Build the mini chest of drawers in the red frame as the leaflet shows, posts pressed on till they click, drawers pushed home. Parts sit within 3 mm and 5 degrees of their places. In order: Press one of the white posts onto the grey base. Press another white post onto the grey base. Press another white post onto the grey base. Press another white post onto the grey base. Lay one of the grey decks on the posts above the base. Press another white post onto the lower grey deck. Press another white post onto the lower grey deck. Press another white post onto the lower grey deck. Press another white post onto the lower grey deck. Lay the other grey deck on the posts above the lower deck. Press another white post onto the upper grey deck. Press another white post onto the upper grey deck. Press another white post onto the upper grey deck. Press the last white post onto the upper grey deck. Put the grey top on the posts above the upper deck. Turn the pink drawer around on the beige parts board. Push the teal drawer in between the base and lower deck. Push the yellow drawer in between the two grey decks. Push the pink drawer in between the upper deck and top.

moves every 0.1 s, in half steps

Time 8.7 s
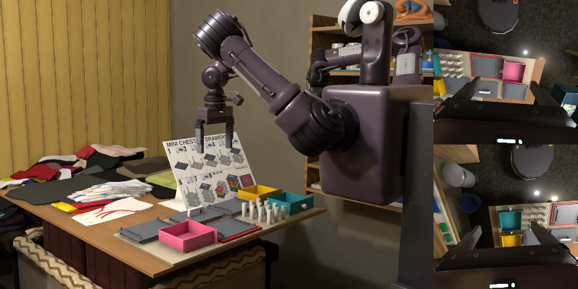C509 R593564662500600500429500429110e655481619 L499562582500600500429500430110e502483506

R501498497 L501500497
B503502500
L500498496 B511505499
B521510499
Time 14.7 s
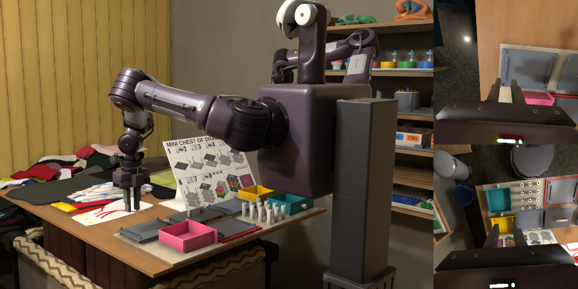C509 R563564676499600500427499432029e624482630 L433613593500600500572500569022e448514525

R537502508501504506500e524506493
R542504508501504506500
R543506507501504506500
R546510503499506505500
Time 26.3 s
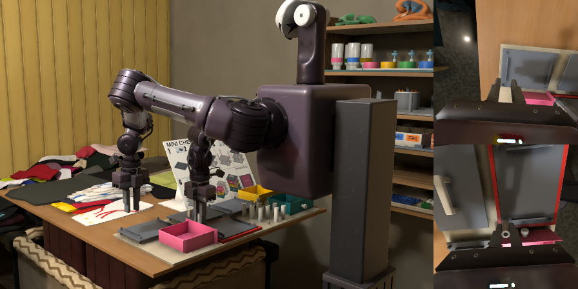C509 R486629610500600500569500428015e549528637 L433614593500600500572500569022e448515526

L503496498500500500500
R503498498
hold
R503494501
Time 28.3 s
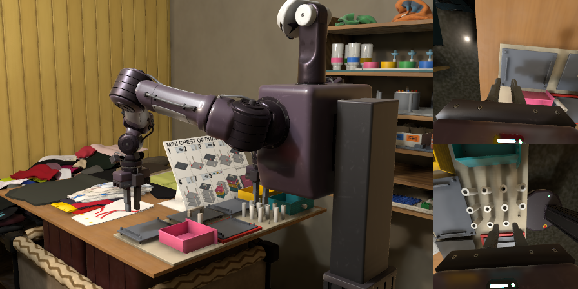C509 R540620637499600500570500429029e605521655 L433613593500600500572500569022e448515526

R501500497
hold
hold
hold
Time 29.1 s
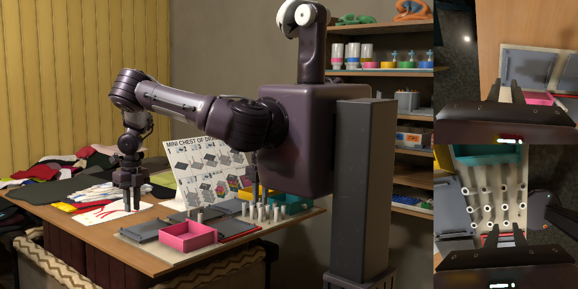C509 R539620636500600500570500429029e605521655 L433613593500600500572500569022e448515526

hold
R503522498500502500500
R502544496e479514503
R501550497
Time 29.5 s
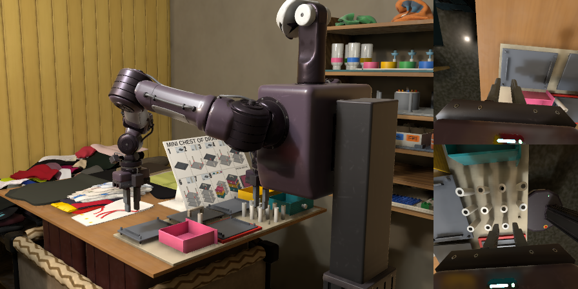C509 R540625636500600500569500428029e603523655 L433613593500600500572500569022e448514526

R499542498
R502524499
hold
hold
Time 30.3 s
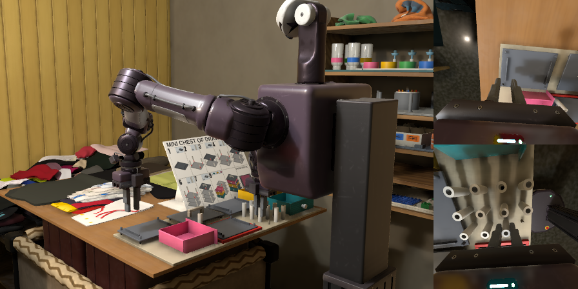C509 R539631636500600499569500428017e601526656 L433613593500600500572500569022e448514526

hold
hold
R502496496
R501476497
R498456497
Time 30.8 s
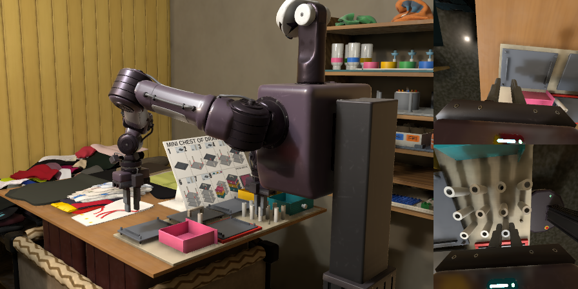C509 R539629636500600500569500428015e602525655 L433613593500600500572500569022e448514526

R489452481
R479458464
R464474449e442484496
R455492438e425490495
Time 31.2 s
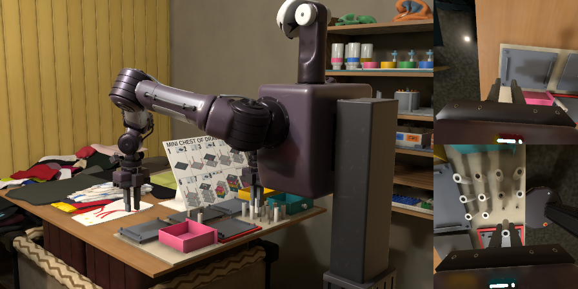C509 R534621629500600500569500428015e596521655 L433613593500600500572500569022e448514526

R450498430
R448498422
R445498416 L503498498
R443498417
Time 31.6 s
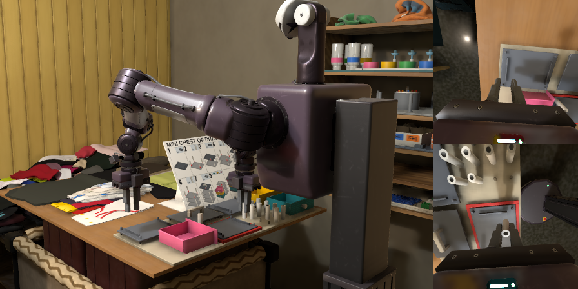C509 R522621613500600500569500428015e577521652 L433613593500600500572500569022e448514526

R444498419e409502463
R445498421
R454504432
R465510448
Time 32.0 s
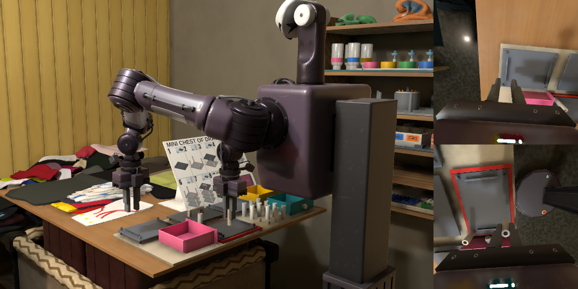C509 R510621596500600500569500428015e558523643 L433613593500600500572500569022e448515526

R477508465
R486504476
R493502488
R499502494
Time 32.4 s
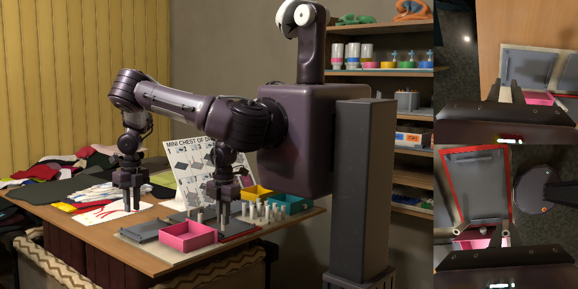C509 R505623590500600500569500428015e552525639 L433613593500600500572500569022e448514526

hold
R502500499
hold
hold
hold
hold
R504498500
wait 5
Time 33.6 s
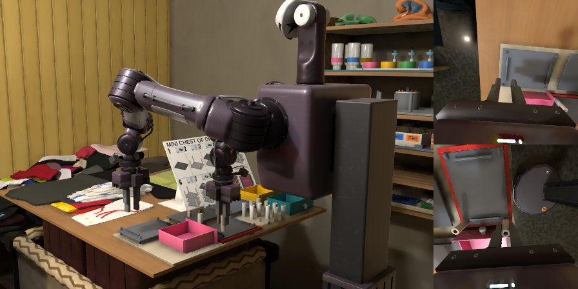C509 R505623590500600500569500428015e552525639 L433613593500600500572500569022e448515525

R504506500
R505512501
R504512502
R503512501
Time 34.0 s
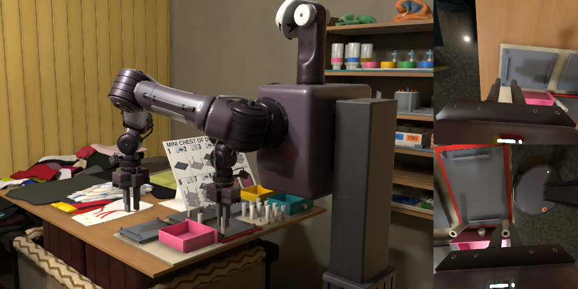C509 R505625590500600499569500428015e552526639 L433613593500600500572500569022e448515525

R503514501
R503516501
R504516500
R503516498
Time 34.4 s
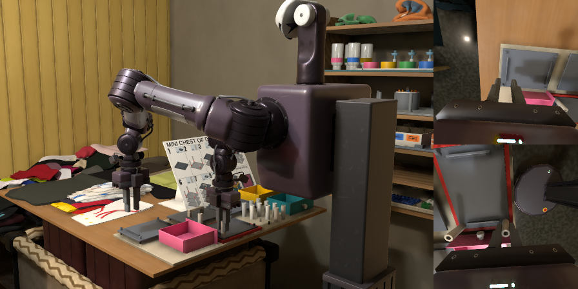C509 R505628590500600500569500428015e551528639 L433613593500600500572500569022e448514525

R503518498
R504520500500500500500
R504522500
hold
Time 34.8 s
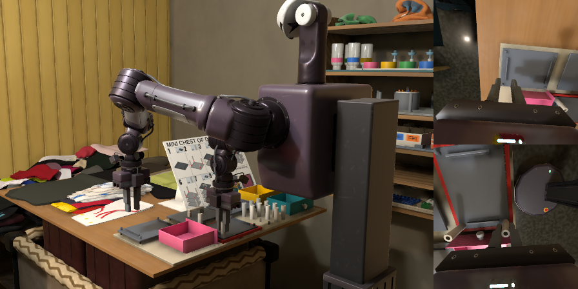C509 R505629590499600500569501428016e551529639 L433613593500600500572500569022e449515526

hold
hold
R504508500e495496496
R504502500500500500514e500496500
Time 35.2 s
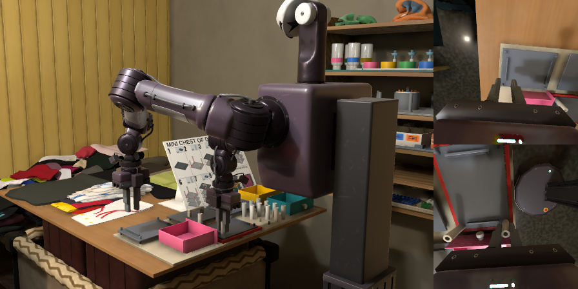C509 R505629590500600500569500428015e551528639 L433613593500600500572500569022e448514526

R504500500
hold
hold
hold
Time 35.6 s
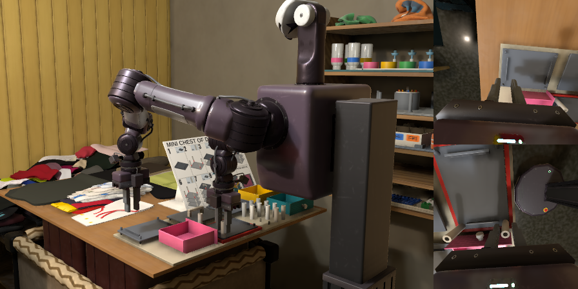C509 R506629590500600500569500428029e551528639 L433613593500600500572500569022e448515525

hold
R503494501
R503474501
R505452504
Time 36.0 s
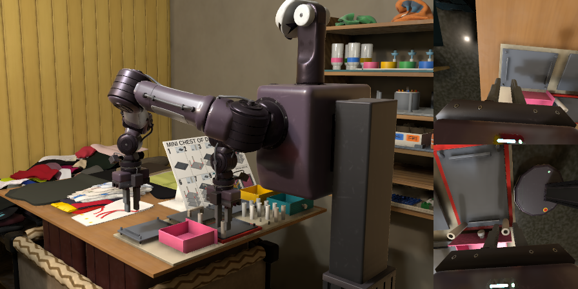C509 R505625590499600500569500428029e551527639 L433613593500600500572500569022e448515525

R515446526
R529454555e550452526
R542474577e564450530
R549492589e577472537
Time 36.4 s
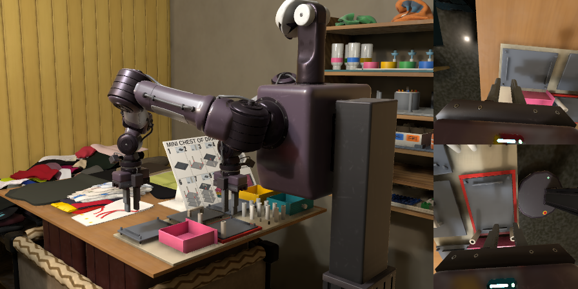C509 R512617603499600500569501428029e562517645 L433613593500600500572500569022e448514526

R551500595e584488537
R551502595
R548500595
R550500594e579512521
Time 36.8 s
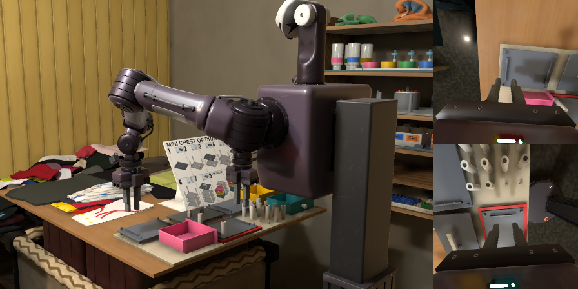C509 R523618625499600500569500428029e582516652 L433613593500600500572500569022e448514526

R550502594502500499500
R547504589
R535508568
R524514542
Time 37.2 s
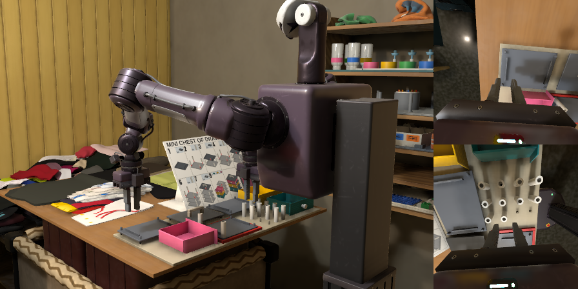C509 R532619642500600500569500428029e598518654 L433613594500600500572500569022e448514526

R511510519
hold
R501500497
hold
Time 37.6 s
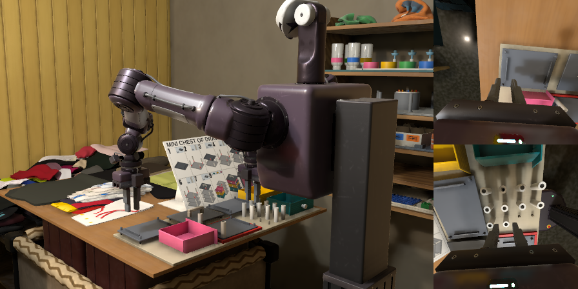C509 R533620644500600500569500428029e599519655 L433613593500600500572500569022e448514526

hold
hold
R498498497
hold
hold
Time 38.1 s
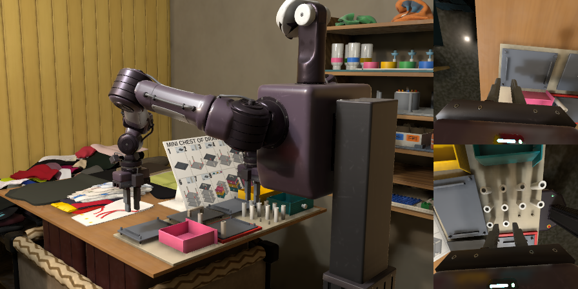C509 R533620644500600500569500428029e599519655 L433613593500600500572500569022e448514526

hold
R500520496
R500542496
R499548498e476520502
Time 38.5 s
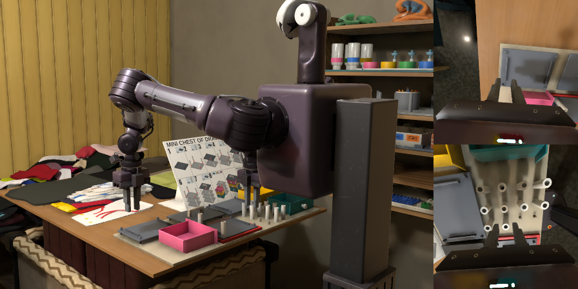C509 R532627643500600500569500428029e597521655 L433613593500600500572500569022e448514526

R499542498500500500500e478516501
R502526496
hold
R502498499
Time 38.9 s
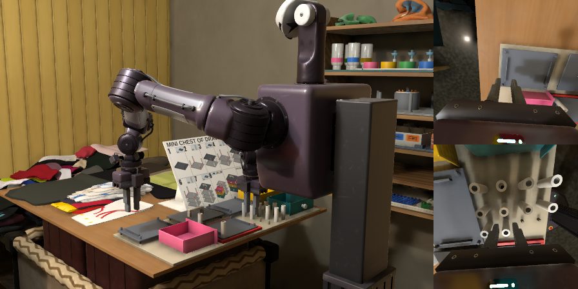C509 R532631643500600500569500428029e595523655 L433613593500600500572500569022e448514526

R502498499500500500471
hold
hold
hold
hold
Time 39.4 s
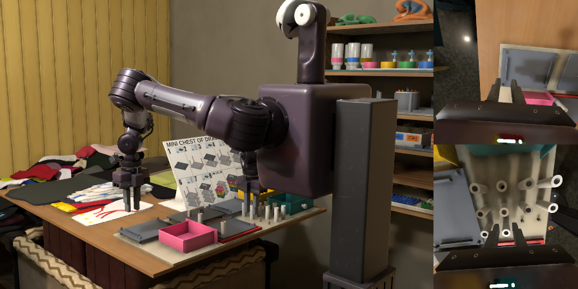C509 R532631643500600500569500428021e595523655 L433613593500600500572500569022e448514526

hold
hold
hold
R502494499
R502478499
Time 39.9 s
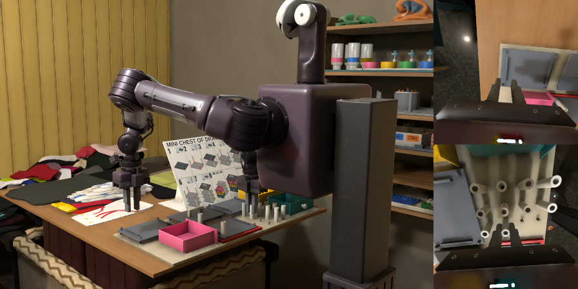C509 R532631643500600500569500428015e595523655 L433613593500600500572500569022e448514526

R498460497
R483450491
R468454484
R450470478
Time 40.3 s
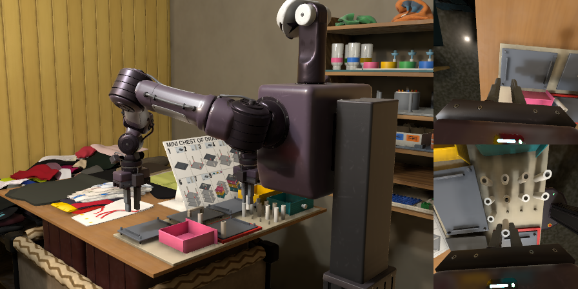C509 R527621641500600500569500428015e594519655 L433613593500600500572500569022e448514526

R442490476e434494490
R447504476e436500489
R455510478e448506491
R468508484
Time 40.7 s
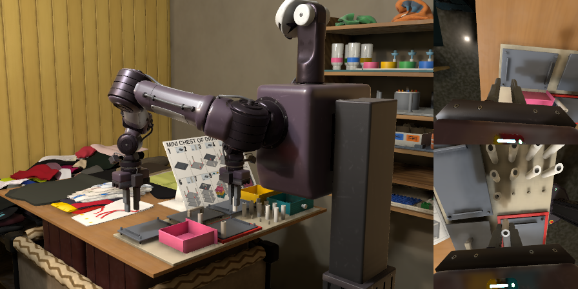C509 R516622637501600500569500428015e581519652 L433613593500600500572500569022e448514526

R480504489
R489502493
R495502496
hold
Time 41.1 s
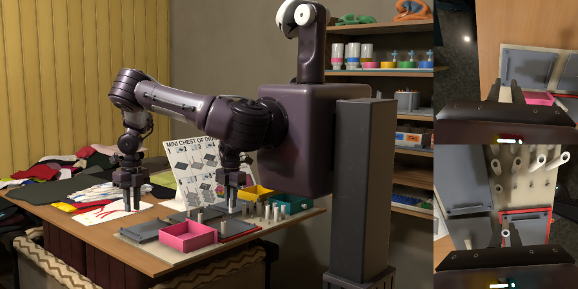C509 R513623635500600500569500428015e577520652 L433613593500600500572500569022e448514525

hold
hold
hold
hold
hold
R503498501
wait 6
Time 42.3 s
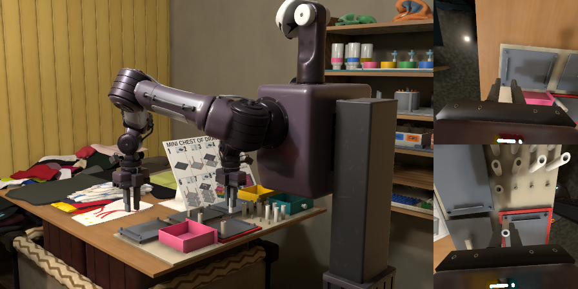C509 R513623636500600500569500428015e577520652 L433613593500600500572500569022e448514525

R502506496
R502514496
R502514499
R502512499
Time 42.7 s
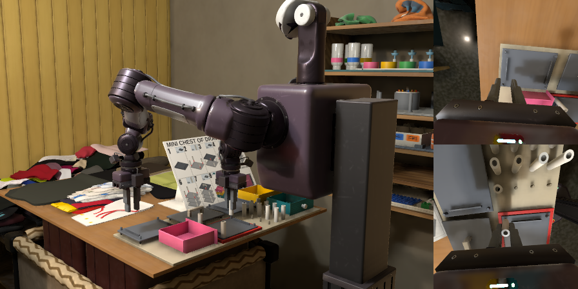C509 R513625636500600500569500428015e577521652 L433613593500600500572500569022e448514525

R502514499
R502516499
R503516498
R503516498
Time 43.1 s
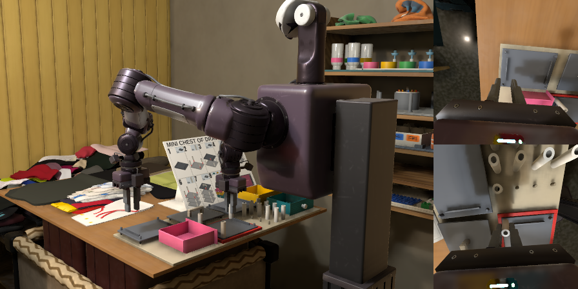C509 R513628636500600500569500428015e576523652 L433613593500600500572500569022e448514525

R503518498
R503522498
hold
hold
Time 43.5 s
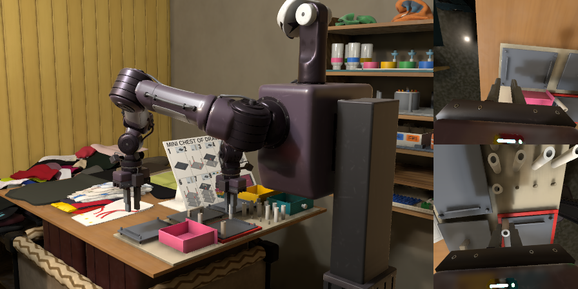C509 R513629636500600501569500428015e576524652 L433613593500600500572500569022e449515526

R503510498
R503502498500500500514
R503500498
hold
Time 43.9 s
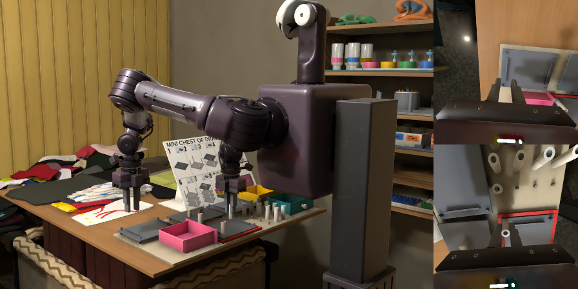C509 R513629636500600500569500428015e576523652 L433613593500600500572500569022e449515526

hold
hold
hold
R502494499
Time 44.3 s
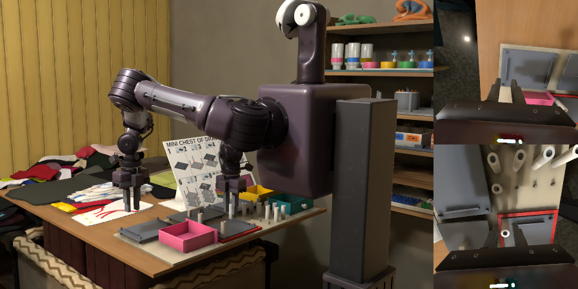C509 R513629636500600500569500428029e576524652 L433613593500600500572500569022e448514525

R502476499
R504458502
R516450516e524470502
R533454534e540470505
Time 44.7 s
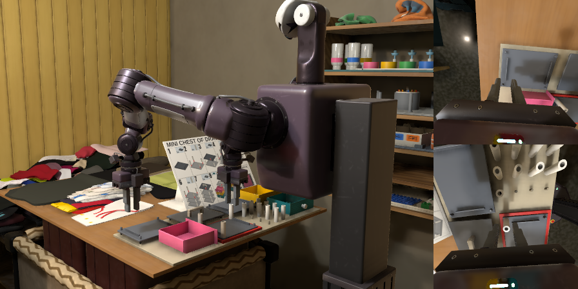C509 R515620638500600501569501428029e579519652 L433613593500600500572500569022e448514525

R548474551e553482508
R554496561498500501500
R545510550
R527516531
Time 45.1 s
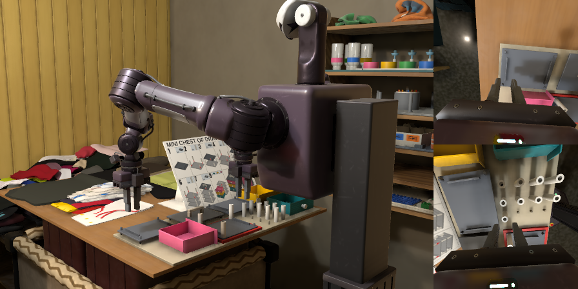C509 R525619650499600499569500428029e592518654 L433613594500600500572500569022e448515525

R511512512
hold
R501498497
hold
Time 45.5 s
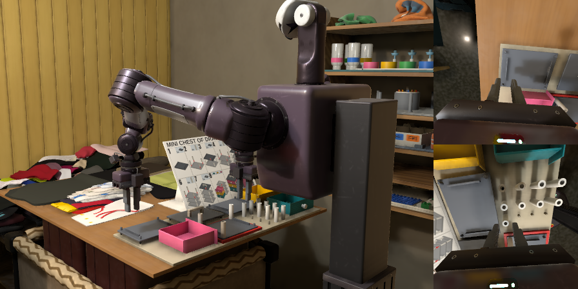C509 R526621651500600500569500428029e593518654 L433613593500600500572500569022e448515525

R502502499
R502520499
R502540499
R501548497
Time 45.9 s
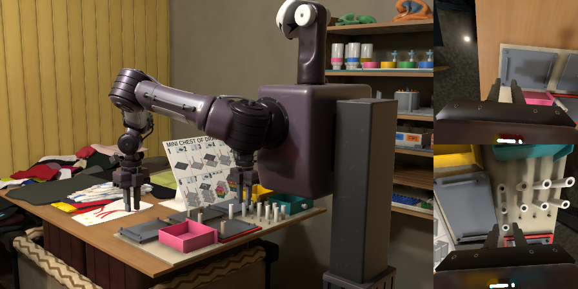C509 R526627651500600500569500428029e592521655 L433613593500600500572500569022e448515525

R501542497
R501524497
hold
R502498499
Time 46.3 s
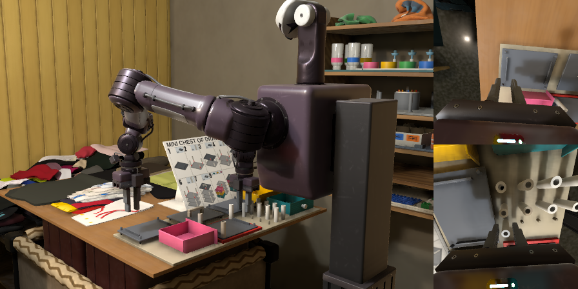C509 R526631651500600500569500428029e590524655 L433613593500600500572500569022e448515525

R502498499500500500471
hold
hold
hold
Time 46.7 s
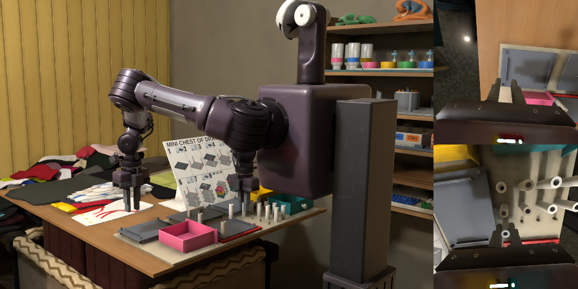C509 R526632651500600500569500428015e590524655 L433613593500600500572500569022e448515525

hold
hold
R502494499
R502476499
R501456495e502474496
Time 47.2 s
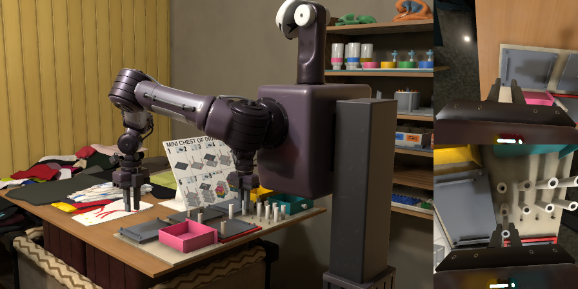C509 R526628651500600500569500428015e591523655 L433613593500600500572500569022e448515525

R507452475
R509458456
R513474439
R515490426
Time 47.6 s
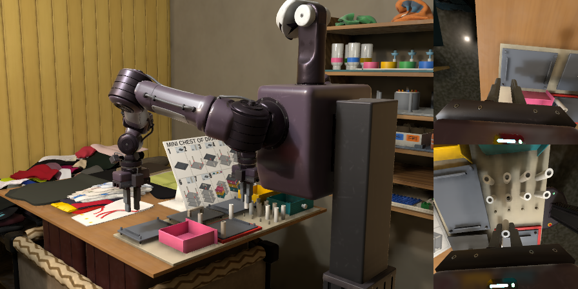C509 R528621640500600500569500428015e593518654 L433613593500600500572500569022e448515525

R518498416
R518498411
R517504421
R516510435e473502497
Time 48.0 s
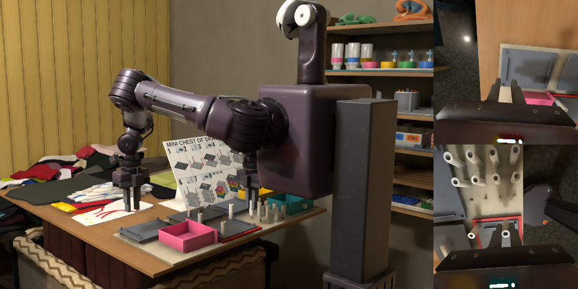C509 R531621622500600500569500428015e590520654 L433613593500600500572500569022e448515525

R511508455
R506504471
R503504482
R503502489
